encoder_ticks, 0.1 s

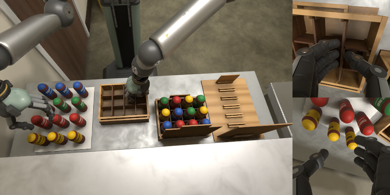R joints 32 -8 25 87 -21 -106 -126, 650 -274 213, 22 18 -96, -59 81 1, 48, tips 0 -33 145, 23 32 146, 0 32 146, -23 32 146. L joints 71 21 -100 81 -61 -11 55, 521 52 71, 1 -16 -99, 2 99 -16, 9, tips 0 15 144, 23 -12 146, 0 -12 147, -23 -12 147. Torso joints 931. Base. Camera 832 68 769, -39 4 -92, 8 100 1
2414,1954,2334,3042,1813,840,611,48,0,-33,145,23,32,146,0,32,146,-23,32,146,2851,2290,907,2968,1351,1926,2678,9,0,15,144,23,-12,146,0,-12,147,-23,-12,147,931,0,0,2048

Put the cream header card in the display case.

2413,1954,2334,3042,1813,840,611,48,0,-33,145,23,32,147,0,32,147,-23,32,147,2880,2315,926,3004,1315,1940,2693,15,0,17,144,23,-15,146,0,-15,147,-23,-15,147,931,0,0,2048
